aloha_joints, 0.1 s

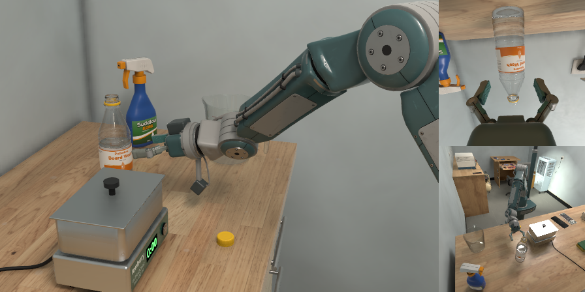R joints 43 34 98 -53 -37 39, 598 -398 1029, 94 -21 -26, 22 98 1, 70. Camera 346 460 1403, 11 -92 -39, -99 -13 2
[0.742, 0.587, 1.707, -0.928, -0.647, 0.678, 1.00]

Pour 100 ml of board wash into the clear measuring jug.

[0.730, 0.623, 1.653, -0.933, -0.628, 0.694, 1.00]
